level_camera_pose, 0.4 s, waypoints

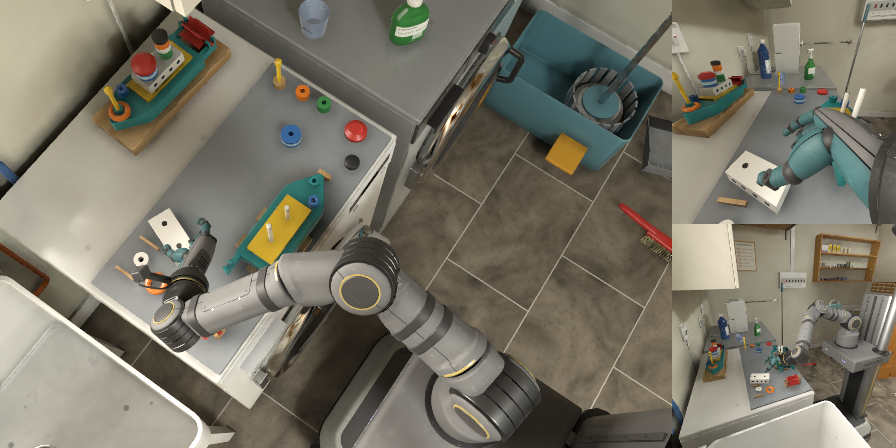R -215 1177 361, -49 68 54, 73 -1 68, 40, tips 13 3 105, 13 76 105, 5 36 62. Base. Camera 1264, 4 95 31, 100 -5 0
R446794340451568554573499568040t500500500i500500500m500500500 B500500500

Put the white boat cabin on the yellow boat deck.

R442801338456566562581500558040
